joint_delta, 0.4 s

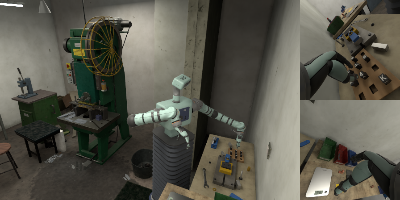R joints 74 92 -45 116 -122 96 -163, 432 -317 1374, 1 0 -100, 100 0 1, 81, tips 13 -10 103, 18 89 104, 3 90 105. L joints -2 57 3 68 121 -84 -59, 331 530 958, 0 0 -100, -60 80 0, 11, tips 13 -22 105, 13 -56 105, 6 -37 62. Torso joints 443. Base. Camera 1184 -1066 2083, -78 51 -37, 55 83 0

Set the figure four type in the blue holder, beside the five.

L516478491463484505472501t500501500i500501500m499500500 B500500500
